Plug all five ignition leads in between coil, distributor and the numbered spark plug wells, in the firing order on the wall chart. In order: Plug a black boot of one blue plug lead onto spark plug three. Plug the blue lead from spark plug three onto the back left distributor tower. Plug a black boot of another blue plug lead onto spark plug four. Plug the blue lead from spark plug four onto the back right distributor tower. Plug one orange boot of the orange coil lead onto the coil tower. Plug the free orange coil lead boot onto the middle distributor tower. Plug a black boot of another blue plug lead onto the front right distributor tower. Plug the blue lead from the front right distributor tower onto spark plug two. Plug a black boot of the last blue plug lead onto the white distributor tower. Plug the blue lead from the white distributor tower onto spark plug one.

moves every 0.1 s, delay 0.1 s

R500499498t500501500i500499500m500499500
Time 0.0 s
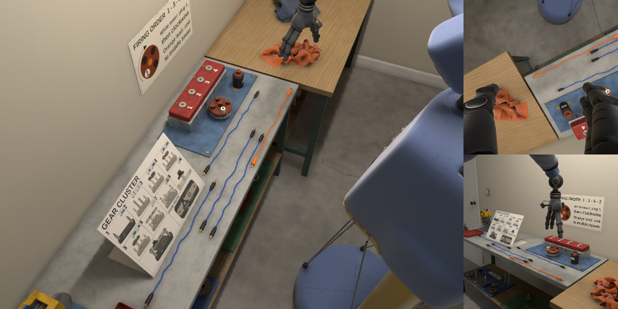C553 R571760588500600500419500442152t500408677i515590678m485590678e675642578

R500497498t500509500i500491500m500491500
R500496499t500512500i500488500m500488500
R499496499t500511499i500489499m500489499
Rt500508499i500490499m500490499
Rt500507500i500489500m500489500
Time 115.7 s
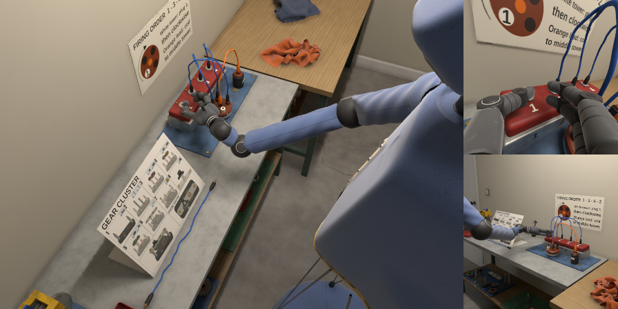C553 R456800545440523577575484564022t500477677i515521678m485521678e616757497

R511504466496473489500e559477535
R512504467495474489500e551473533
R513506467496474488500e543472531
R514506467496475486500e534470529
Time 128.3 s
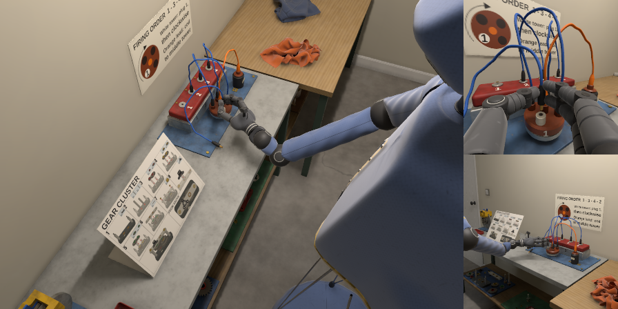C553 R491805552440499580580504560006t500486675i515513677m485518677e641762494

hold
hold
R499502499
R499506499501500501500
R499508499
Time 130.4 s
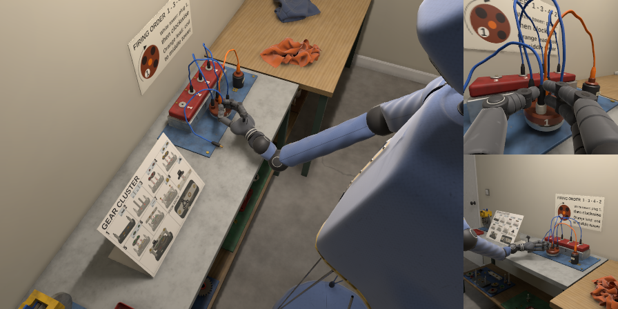C553 R491812552440496580580505560006t500486675i515513677m485517677e637765490

R500496500
hold
hold
Rt500519490i500485493m500485494
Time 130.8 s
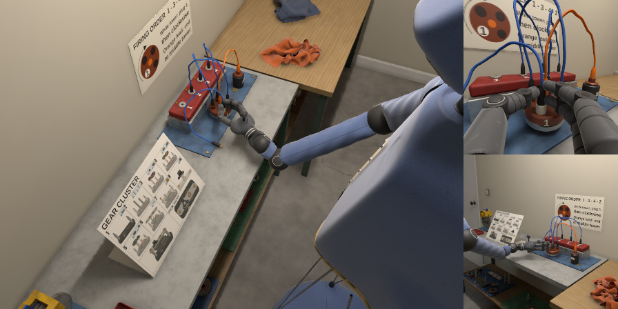C553 R491812552440498580580504560006t500486675i515513677m485517677e638764491

R500498499t500508496i500494497m500493497
Rt500495500i500506500m500502500
Rt500490502i500509501m500505501
Rt500489502i500510501m500505501
Rm500504501
Rt500499500i500501500m500500501
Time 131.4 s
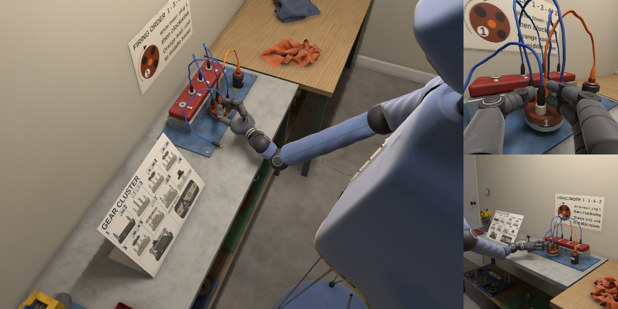C553 R491812552440498580580505560023t500476677i515522678m485522678e638764491

R501497496t500502500m500499500
R504496493i500498500
R506494488499500498500e508498504
R506493483497501496500e510497505
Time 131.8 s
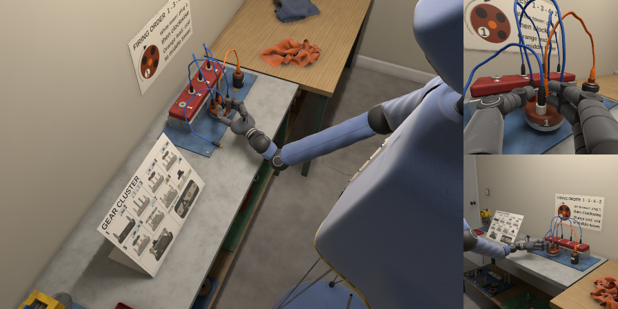C553 R491811551440498580580505560022t500477677i515522678m485522678e639764491

R504492478494503491500e509497503
R501492475491505486500e505498501
R496493475488505482500e498498502
R492495475485505479500e491499502
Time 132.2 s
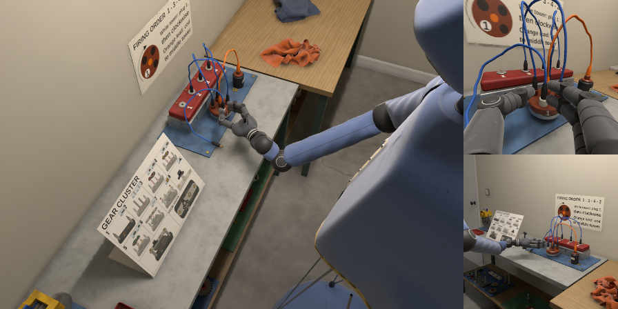C553 R493809542445515582583498556022t500477677i515521678m485521678e642763492

R490495476482504478500e486498504
R489495477481502477500e483497505
R489496477480500477500e485499501
R489497477480498478500
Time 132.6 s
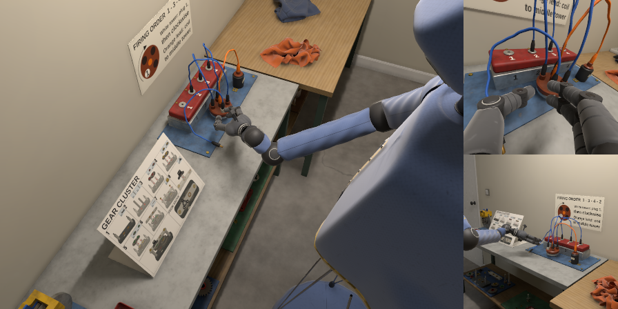C553 R490809532458550576582485555022t500477677i515521678m485521678e636763493

R490496478480495479500
R490497480481492481500
R493500482482490483500
R494502484484488486500
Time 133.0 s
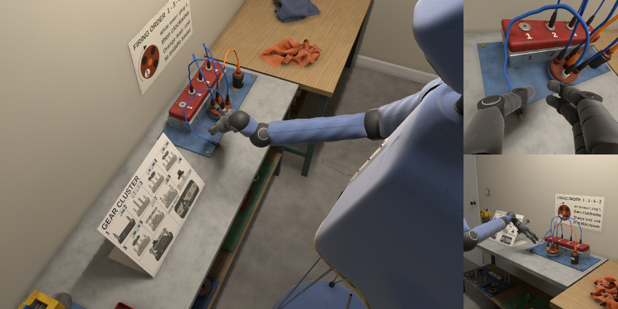C553 R485809523472579555572479567021t500477677i515521678m485521678e628774475

R494503486485487488500
R495503490486487490500
R496503493486486491500
R496504495486485492500
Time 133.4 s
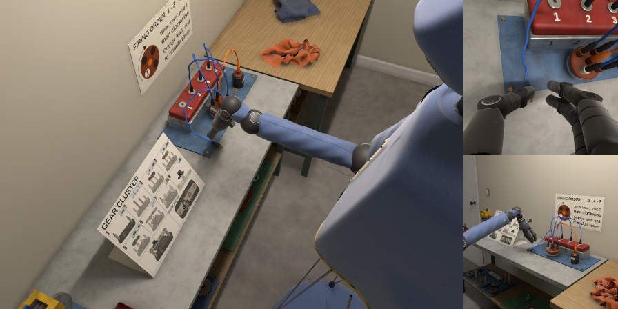C553 R484811518478591534556484581021t500477677i515521678m485521678e616782453

R496504495486485493500
R497503496488488494500
R498501497492491495500
R499500499496495497500
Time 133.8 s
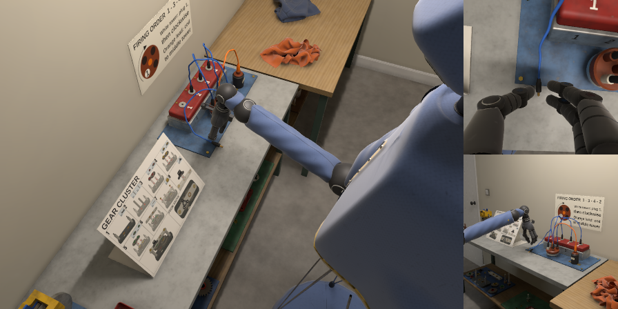C553 R483813516482598510537497593021t500477677i515521678m485521678e597782435

hold
R500498500500500500500
R500498499
hold
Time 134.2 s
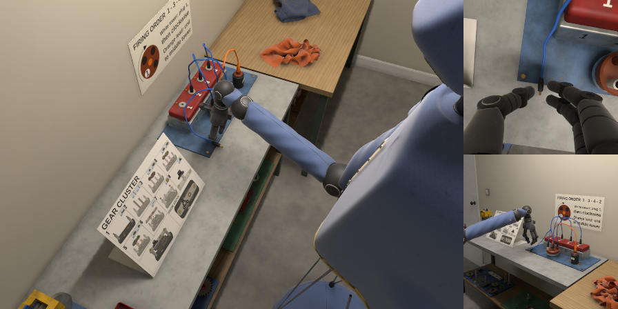C553 R483814516484599505532500595021t500477677i515521678m485521678e593781435

hold
R500499499
R500504500
R499510500500500499500
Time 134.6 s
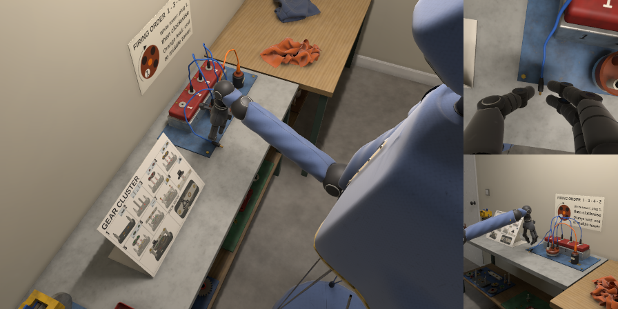C553 R482814515484599505532500595021t500477677i515521678m485521678e593781435

R498518500500501499500
R497523501
R498524500500501499500
R497519500
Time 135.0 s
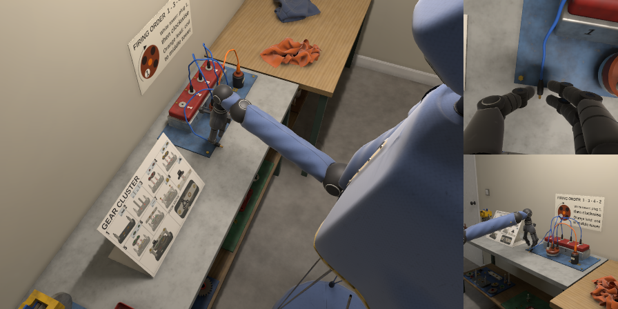C553 R482823516486599505533500594021t500477677i515521678m485521678e593781435

R497513498
R498509496
R497503492501501500500
R496501489502501500500
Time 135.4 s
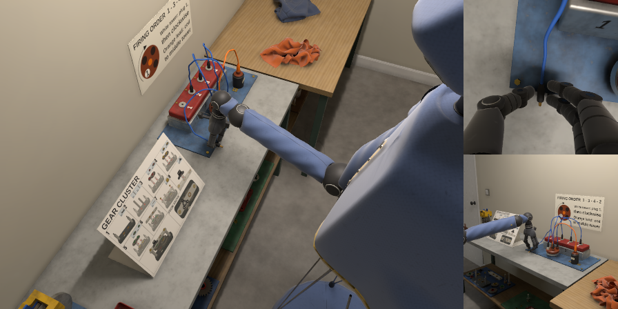C553 R481828516486599505534500594021t500477677i515521678m485521678e594781435

R495499486
R495499484502500500500
R494500483502500499500
R493501482502501499500m500498501
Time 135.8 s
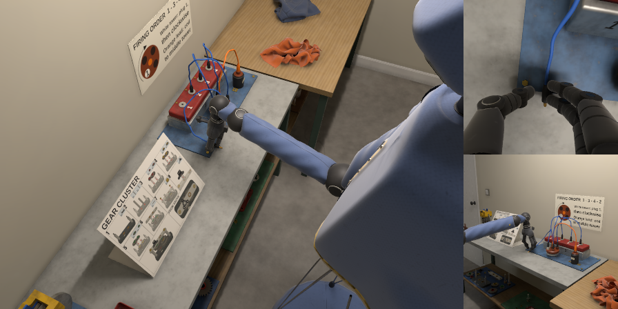C553 R479828511487599508535497594022t500477677i515522678m485522678e596782435

R492503482
R492503482501500500500i500497500m500493500
R491505481501500500500i500495499m500490498
R492506481501500500500i500493499m500487498
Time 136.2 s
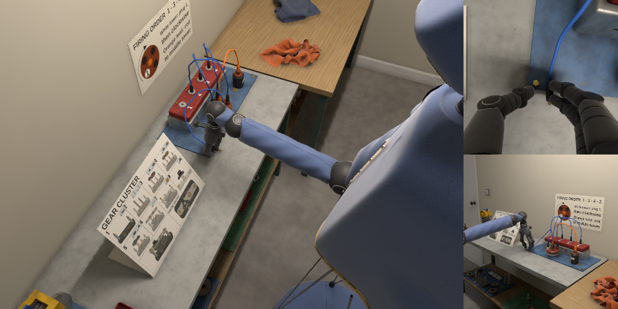C553 R477827505489599513536492593029t500477677i515527680m485531680e599782439

R493506485m500490498
R497502491m500495499
R498505495i500496499
R499507497i500494498
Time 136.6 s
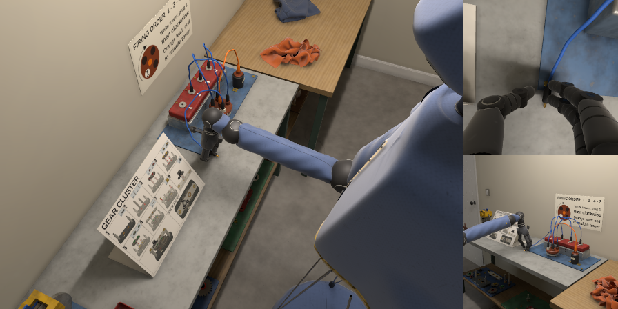C553 R475828501489598514536491593024t500477677i515524679m485524679e599782439

R499508498m500492499
R499508498499499500500i500494498m500492499
Ri500494498m500492499
Rt500504500i500498500m500497500
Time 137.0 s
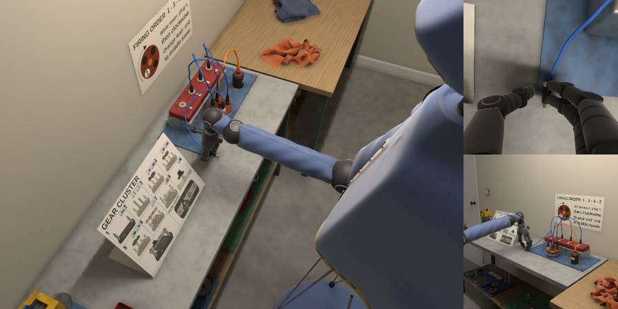C553 R475829501490598515536490593023t500477677i515522678m485523678e599782440

Rt500505500i500500501m500500501
Rt500505500i500501501m500501501
Rt500505500m500501501
R499506497499500501500t500505500
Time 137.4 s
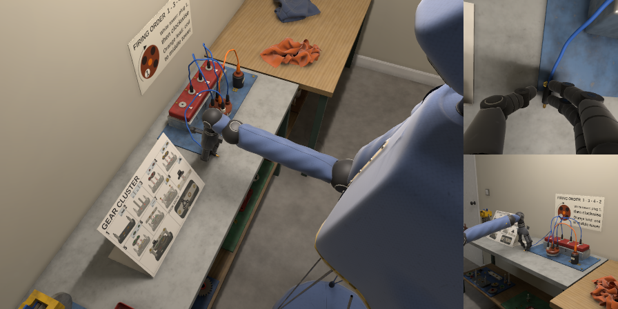C553 R475829501490598514536490593020t500482677i515524678m485524677e599782439

Rt500505500i500499500m500500501
Rt500505500i500499500m500500501
Rt500505500
Rt500505500i500499500
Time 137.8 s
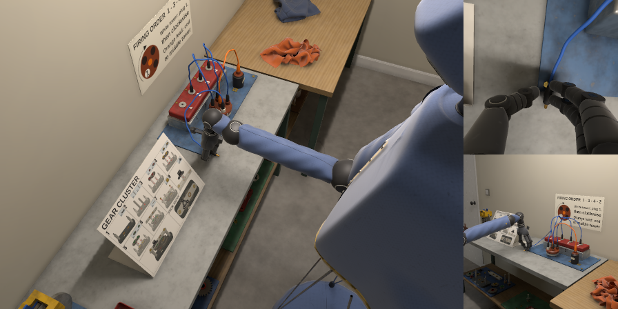C553 R475829501489598515536490593016t500488677i515526678m485527678e600782439

Rt500505500i500499500m500500501
Rt500505500i500499500m500500501
Rt500505498i500495499m500495499
Ri500494499
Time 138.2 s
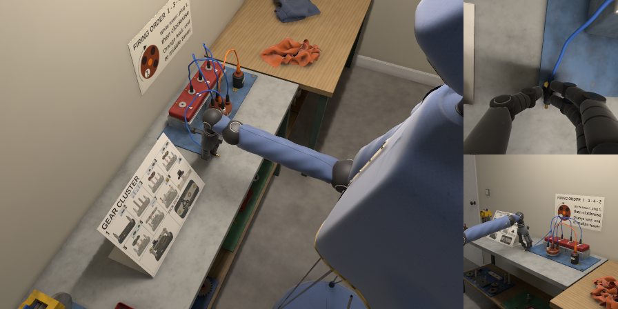C553 R475829501489598515536490593011t500494677i515527678m485529678e600782439

Ri500494499m500494499
Rt500501499
hold
hold
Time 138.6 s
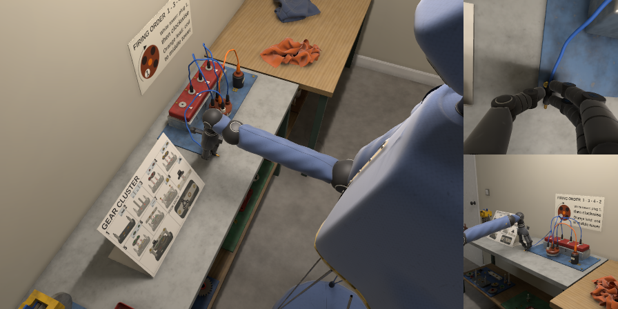C553 R475829501489598515536490593006t500498674i515525677m485526677e600782439

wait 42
Rt500497501
Rt500490502i500496500m500495501
Rt500483502
Rt500483501
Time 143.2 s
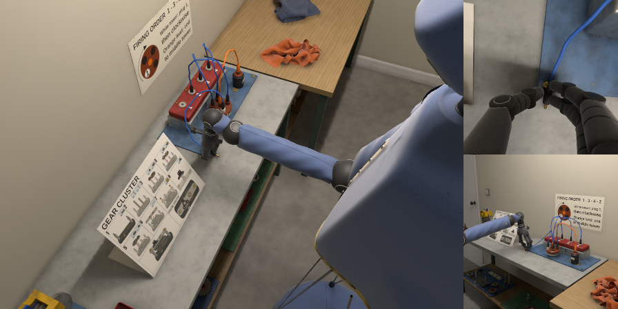C553 R475829501489598515536490593014t500489676i515525678m485526677e600782439

Ri500495501m500494501
Ri500494501m500493501
Rm500492501
Ri500493499m500491500
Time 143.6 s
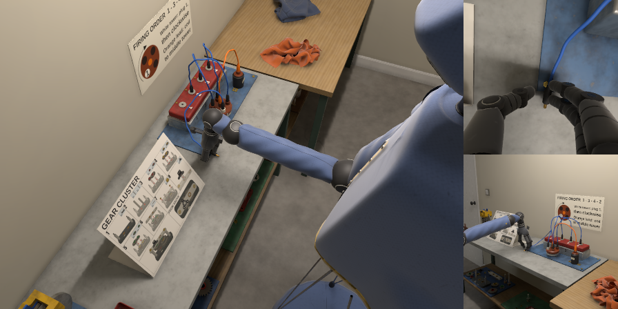C553 R475829501489598515536490593025t500478676i515524679m485525678e600782440

R499503497i500493499m500491500
R500497496
R501487494i500494499m500492499
R501477493i500495499m500494499
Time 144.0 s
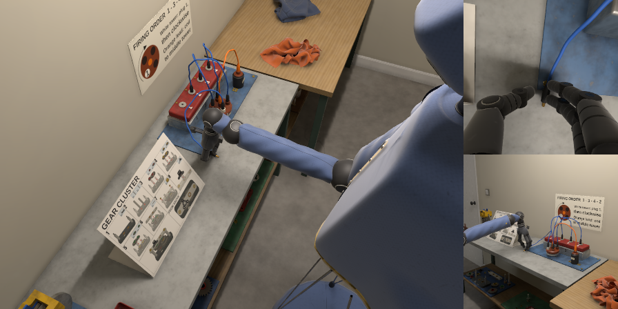C553 R475828501490598514536490593020t500478676i515520678m485519679e600782440

R502472495i500500499m500501499
R503476496i500503500m500504500
R503486498
R501494499m500503500
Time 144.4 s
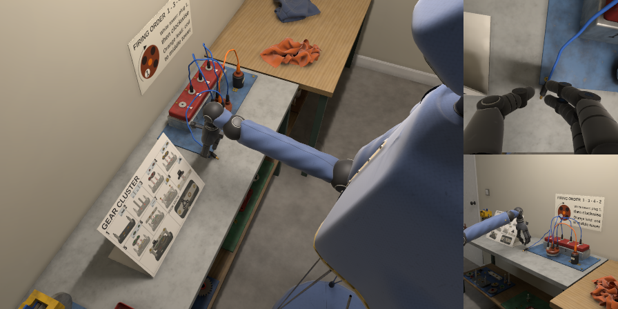C553 R476818499489598514536491593019t500478676i515519678m485519678e600783439

R500498499
Rm500501500
hold
hold
R501502500499503501500
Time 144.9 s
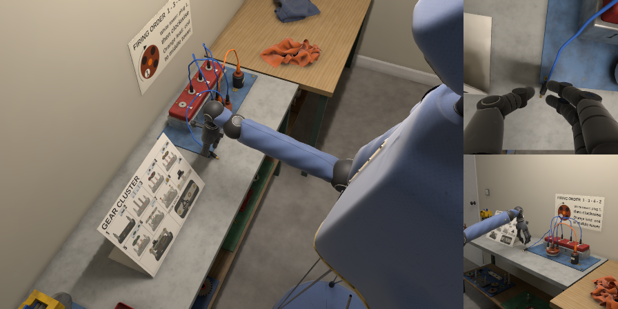C553 R476818499489598513536491593020t500478676i515520678m485521678e600782440

R503505502498507502500
R504511504497513503500
R505514507497516503500
R505517506497515503500
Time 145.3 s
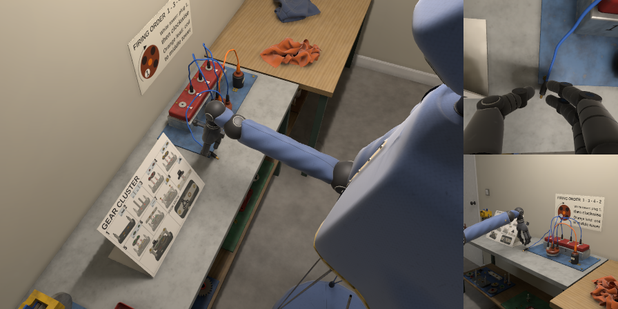C553 R477820500488599512545495589021t500478676i515520678m485521678e600783438

R503516505498512503500
R501514502500507502500
R498510500501503500500
R496507498503501498500i500501500
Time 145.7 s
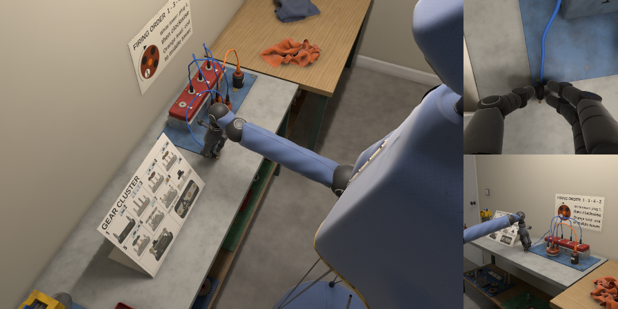C553 R478828503486598511560500580021t500478676i515520678m485521678e600784435

R494504495504501497500
R493502492506502496500
R493500490508503495500
R494501491507503495500
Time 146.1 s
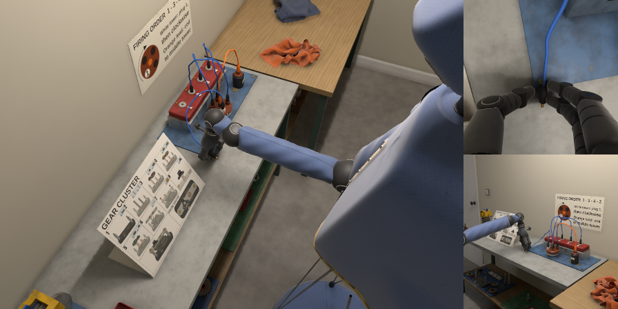C553 R476830501491598518562491578022t500478676i515521678m485522678e602781446

R496503494505502496500
R498504497502501498500i500499500
R500505499m500496500
R501505500i500498500
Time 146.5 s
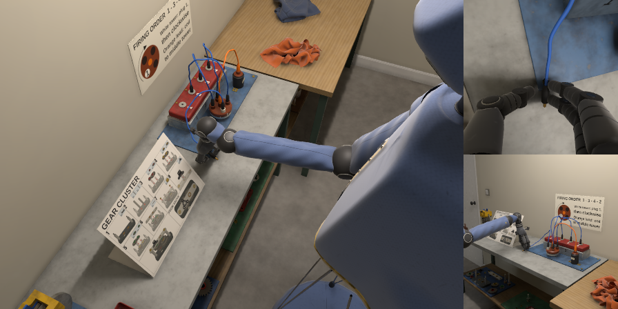C553 R475830500497597525564483575024t500478676i515523678m485524678e601779452

Rm500495500
R500504498i500497500m500493499
Rt500503500i500499500m500497499
Rt500504501m500498500
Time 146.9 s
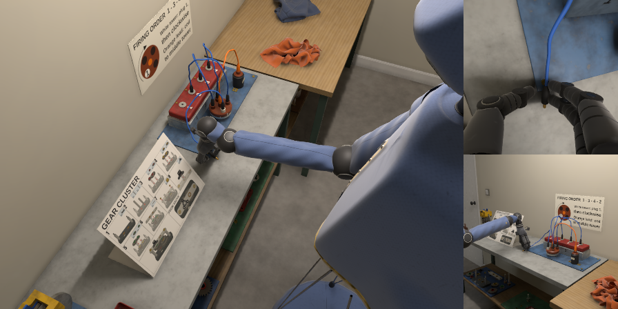C553 R475831500497597525564483575024t500478676i515523678m485525678e601779452

hold
Rt500505500i500499500m500499500
Rt500506500
Rt500506500
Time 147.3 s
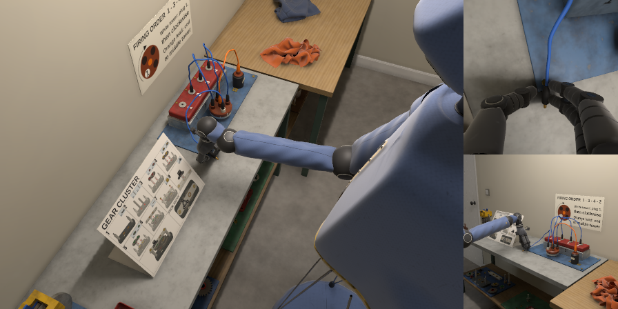C553 R475831500497597525563483575021t500482677i515524679m485526678e601779452

Rt500505500m500499500
Rt500506500m500499500
Rt500506497i500494498m500494499
Rt500514493i500486496m500487497
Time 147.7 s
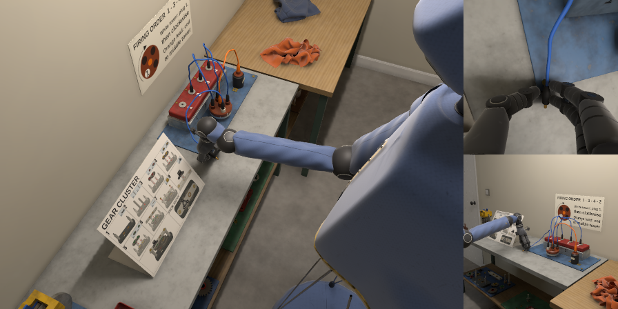C553 R475831500497597525563483575015t500488677i515524679m485528678e601779452

Rt500514493i500485496m500486497
Rt500511495i500487496m500487497
Ri500488496m500487496
Rt500512494i500488496m500487496
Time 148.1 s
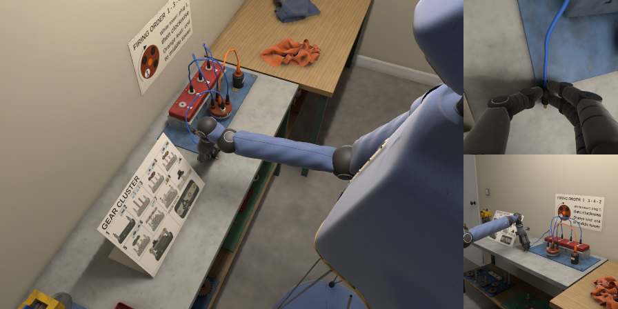C553 R475831500497597524563483575008t500492675i515520678m485525678e601779452

Rt500513494i500487496m500486496
Rt500514493m500486496
Ri500486495m500485496
hold
Rt500516492i500485495m500484495
hold
Rt500517491i500484494m500483495
hold
R500499499t500518490i500483493m500482494
R500495499
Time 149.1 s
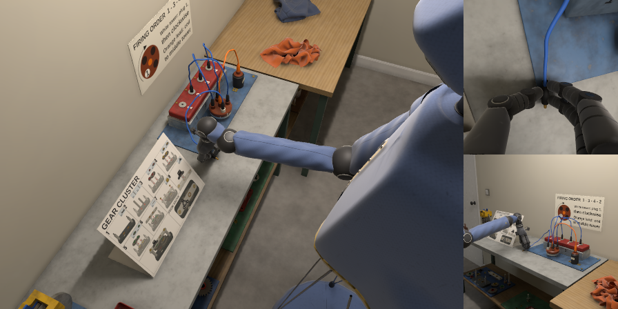C553 R475831500497597524563483576007t500493675i515520677m485525677e601779452

R499487501501500502500t500520489i500482493m500481494
R497479504504501504500
R493474509507502508500
R489472515510502512500
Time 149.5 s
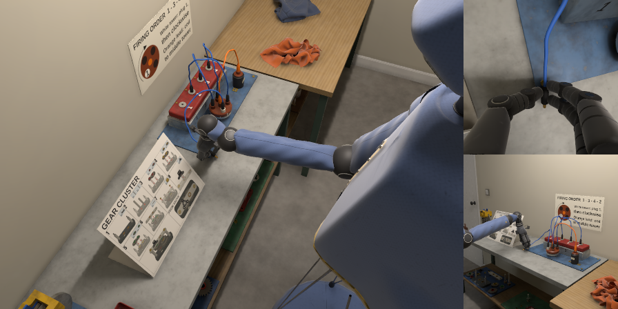C553 R474825502493596528565483574007t500493675i515520677m485524678e604779455

R485472521514503517500
R483472526517503520500e524492532
R482472529518504521500e523489537
R481471531517503522500e517486536
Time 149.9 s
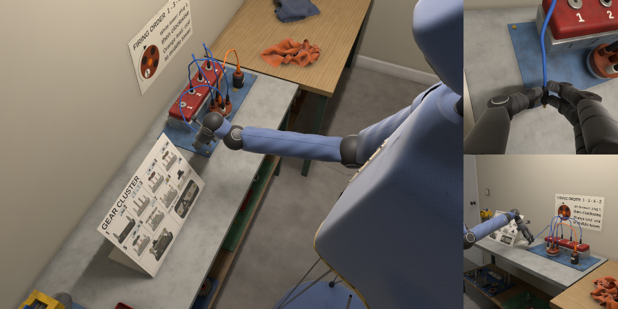C553 R467814512473584547572485568007t500493675i515520677m485524678e612775469

R481472531517503522500
R480472532516502522500
R480474533516501521500
R479477534515500521500e502496508
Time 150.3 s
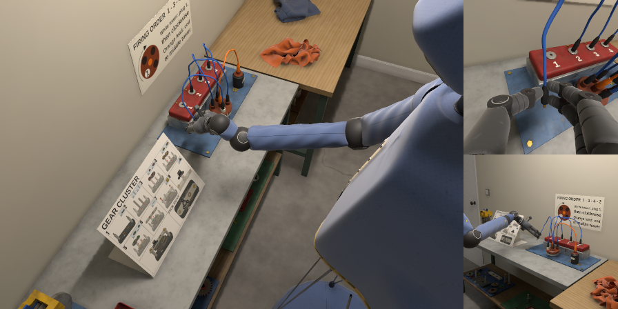C553 R458802526453560565578493562006t500493675i515520677m485524678e615770479

R479483536515499520500e500495508
R480488538514498520500e497496505
R481494535512498518500e493497503
R483499529510498515500e489497502
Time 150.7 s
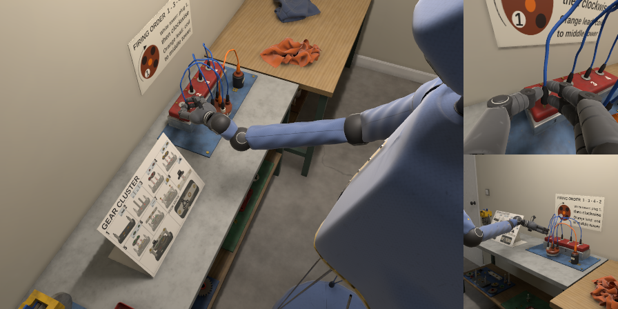C553 R450795542440531574578503563006t500493675i515520677m485524678e613768481

R488501520507498510500
R493501513505499507500
R497500506
hold
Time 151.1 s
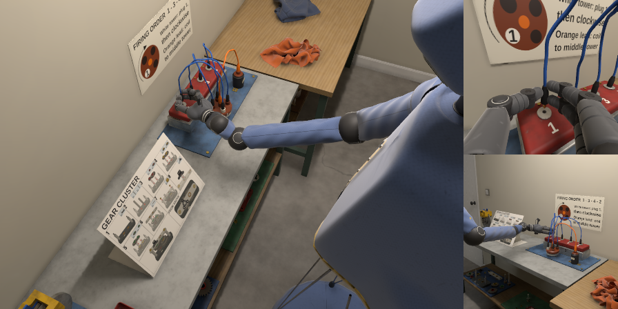C553 R445796550435516575576508564006t500493675i515520677m485524678e610768481

hold
hold
hold
R499501498
R499503498499499499500
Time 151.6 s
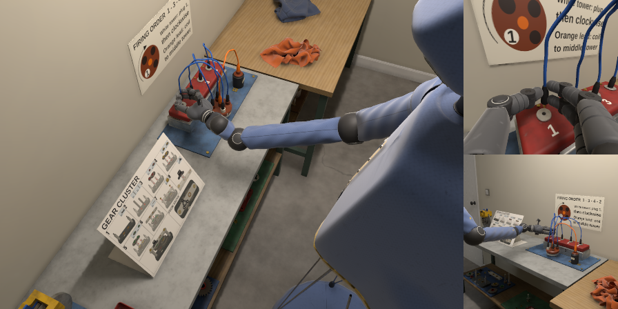C553 R445796551435516575576508564006t500493675i515520677m485524678e610768481

R500506497499499498500
R501507498499499497500
R500507497
R500504499
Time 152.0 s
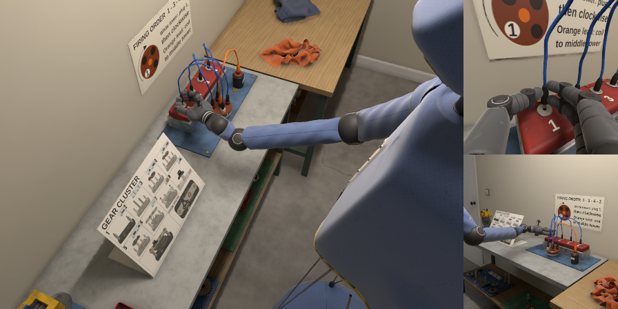C553 R445799550435519574576506565006t500493675i515520677m485524678e610768481

R500503498
R500502498
hold
hold
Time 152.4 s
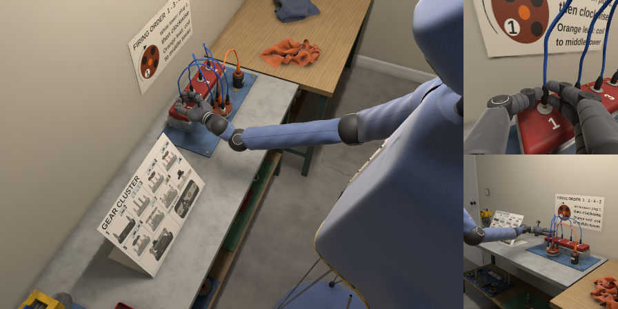C553 R445800550435519574576506565007t500493675i515520677m485524678e610768480

hold
R500505499
R500508499
R500509499e497499499
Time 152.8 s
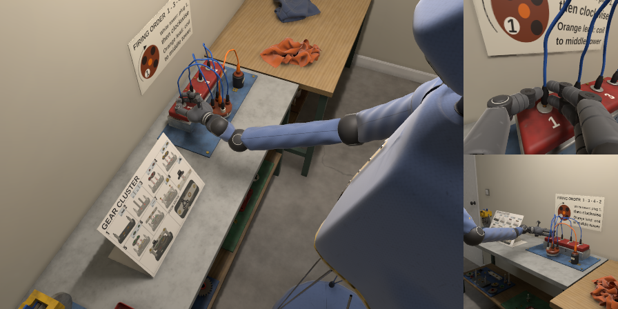C553 R445802550435519574576506565007t500493675i515520677m485524678e610768480

R500509499e497499500
R500511499e497500498
R500513499e497501497
hold
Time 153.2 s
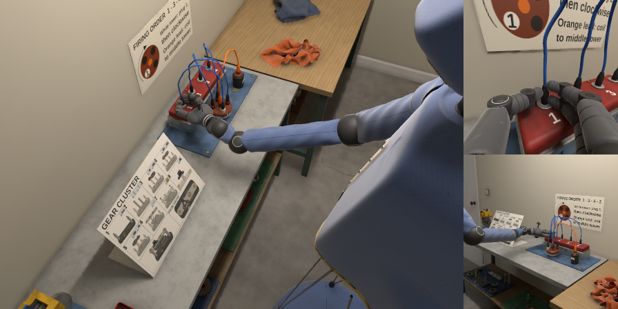C553 R445803550435518574576506565007t500493675i515520677m485524678e609768480

hold
R500503500
R500498500
R500497500
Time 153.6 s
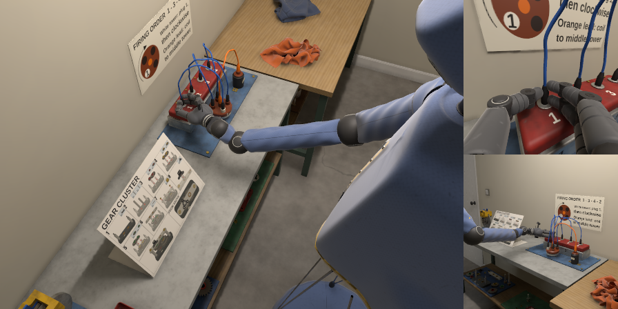C553 R445803550435518574576506565007t500493675i515520677m485524678e609768480

R500497499
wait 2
R499498499t500517491i500484494m500483494
R499499499t500501497i500494497m500492497
Rt500483501i500506500m500502500
